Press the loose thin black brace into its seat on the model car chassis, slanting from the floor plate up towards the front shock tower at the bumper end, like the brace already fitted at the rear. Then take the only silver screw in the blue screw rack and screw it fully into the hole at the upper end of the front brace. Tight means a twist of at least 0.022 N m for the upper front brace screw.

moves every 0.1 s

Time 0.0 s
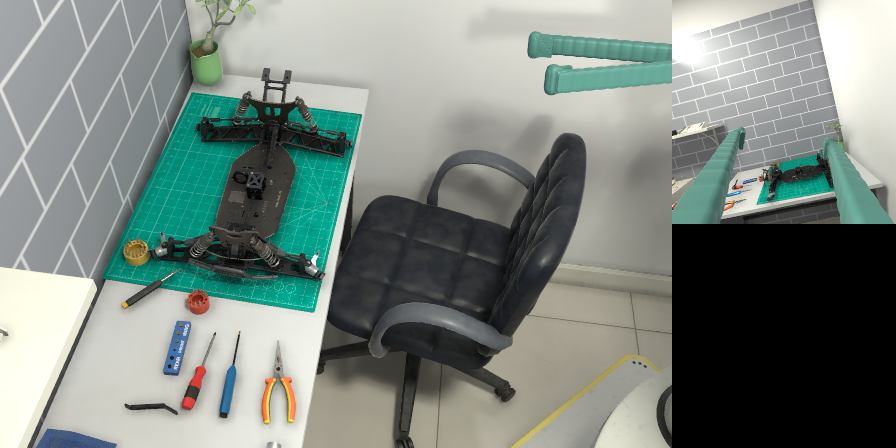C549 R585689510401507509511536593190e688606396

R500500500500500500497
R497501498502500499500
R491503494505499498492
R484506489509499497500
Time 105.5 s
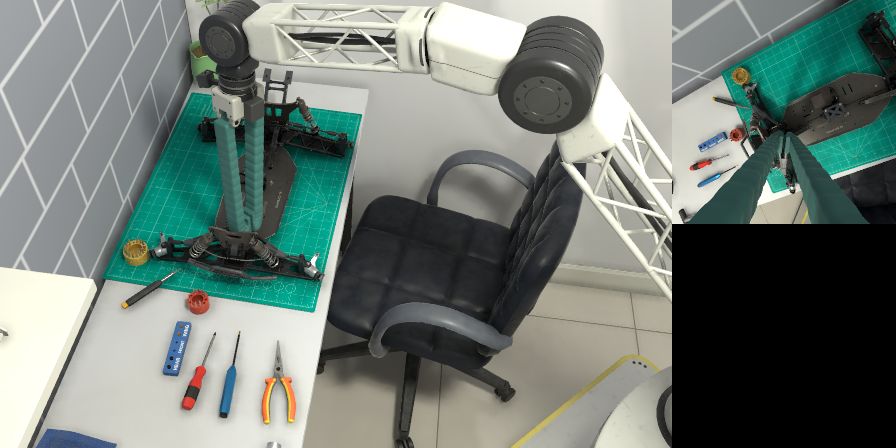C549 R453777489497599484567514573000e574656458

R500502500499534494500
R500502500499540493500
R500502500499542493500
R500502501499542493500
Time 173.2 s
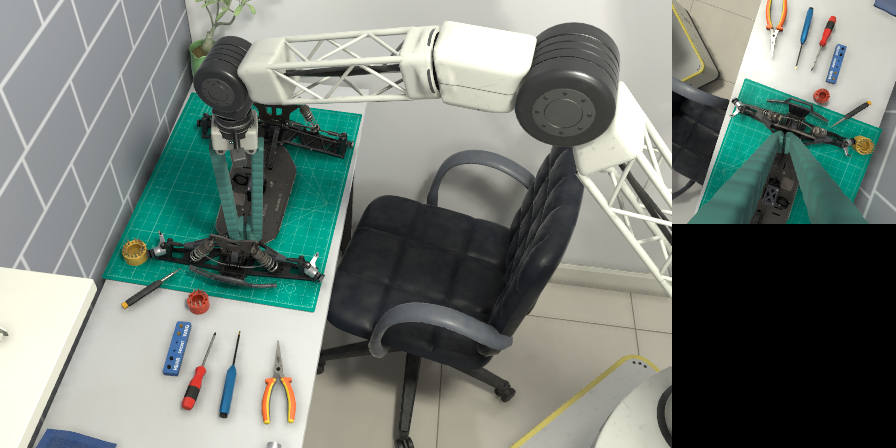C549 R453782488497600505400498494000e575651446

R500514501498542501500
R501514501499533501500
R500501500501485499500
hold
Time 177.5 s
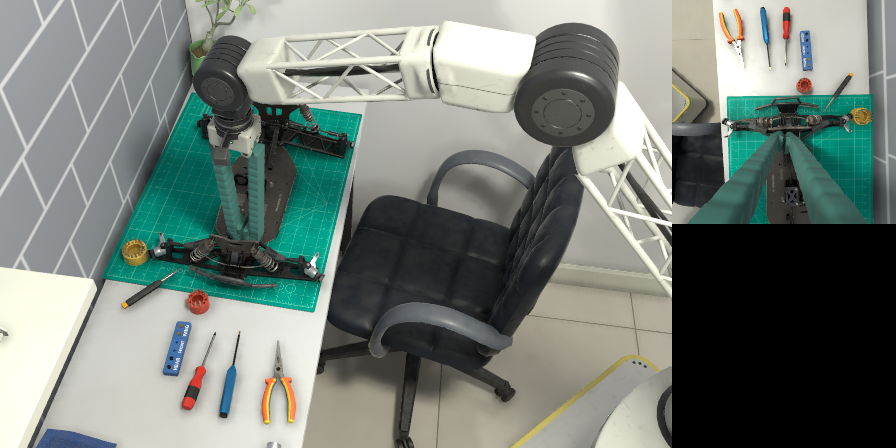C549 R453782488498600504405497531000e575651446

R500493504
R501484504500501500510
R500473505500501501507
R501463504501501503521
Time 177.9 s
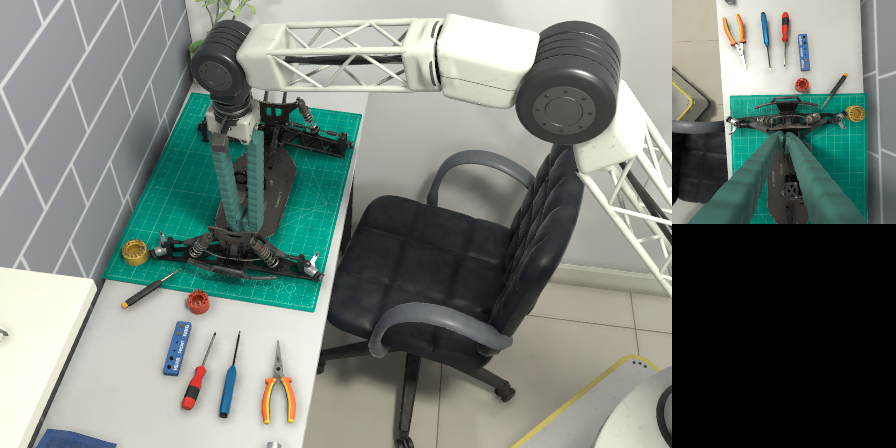C549 R453776489498600504405497531000e577650446

R503461501502500507500
R506463499503500511535
R509469497504500514500
R511475496504500515500
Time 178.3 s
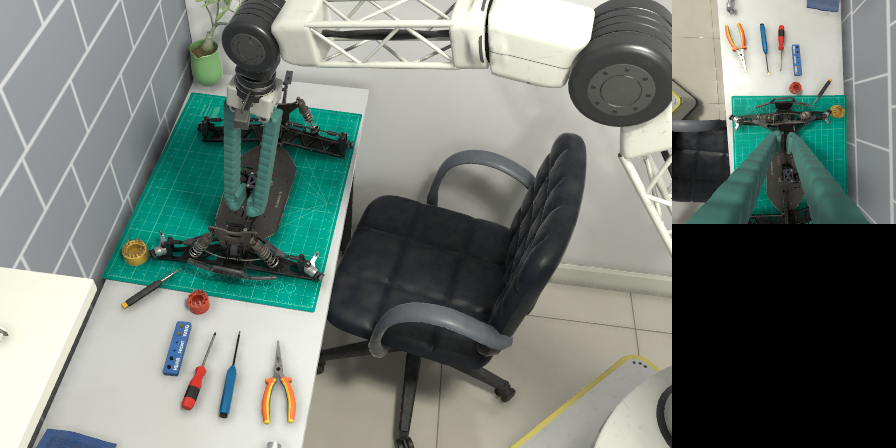C549 R455759489483598508407482531016e593636442

R514477495504500515537
R515478495504500515500
R515477494504500515526
R513480495503500513500
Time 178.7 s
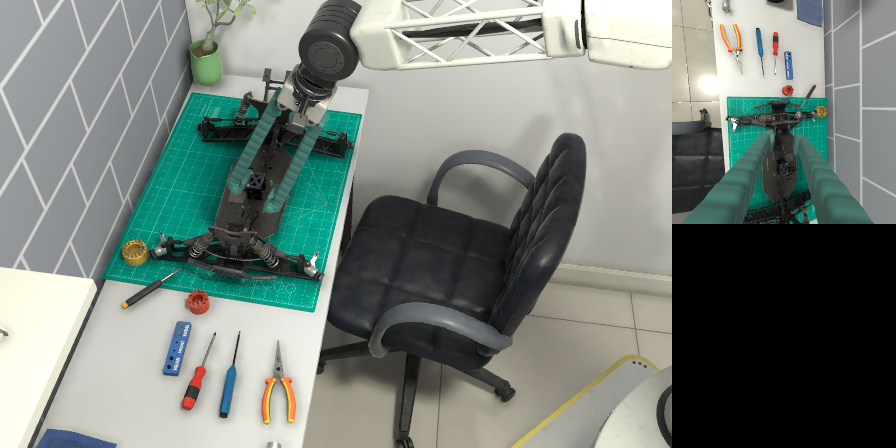C549 R461749487462591514414459529052e620621433

R511485496502500510500
R507492498501500506500
R503496499
hold
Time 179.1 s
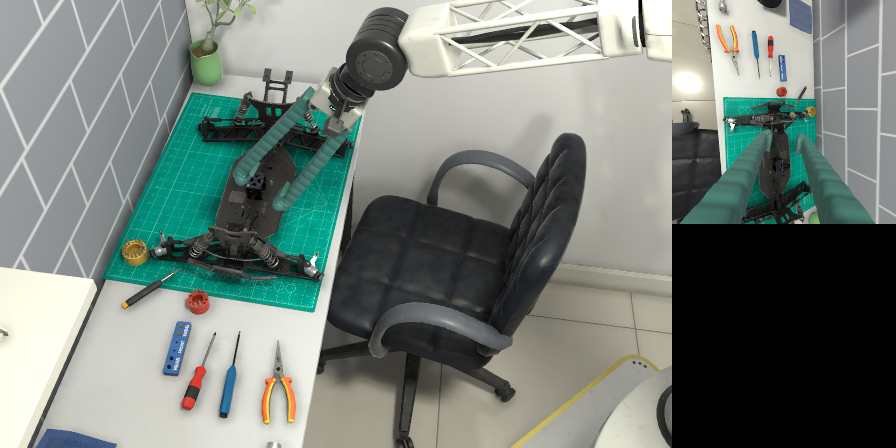C549 R464745486452586516418449528060e631616430

R499500500
hold
hold
hold
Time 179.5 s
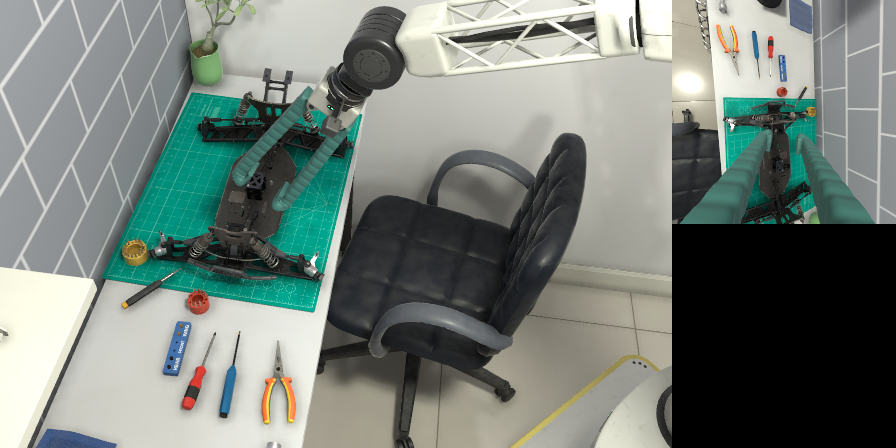C549 R464745486452587515418450528060e630616430

hold
hold
hold
hold
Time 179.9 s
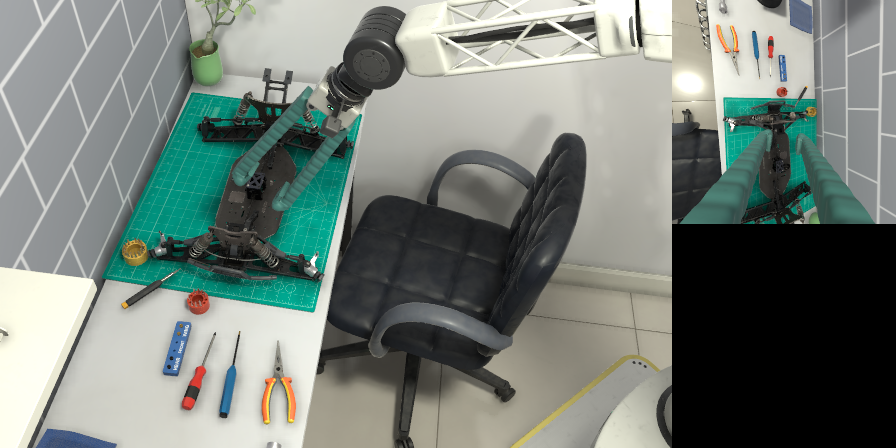C549 R464745486453587515418450528060e630616430

hold
hold
hold
hold
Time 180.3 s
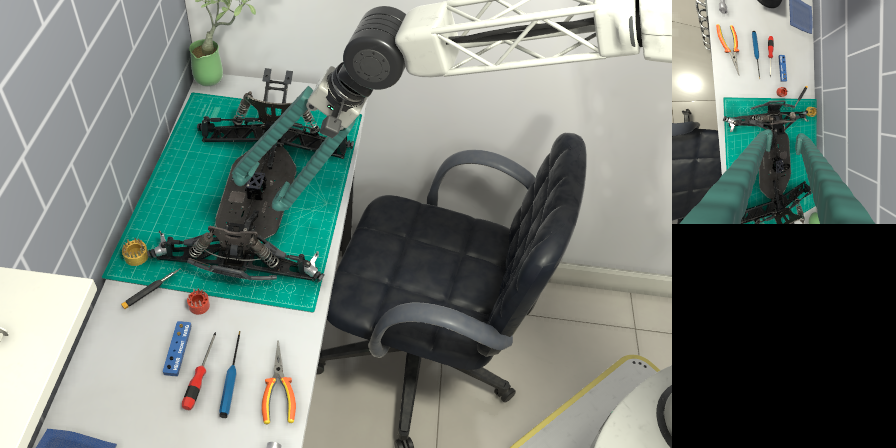C549 R464745486453587515418450528060e630616430

done
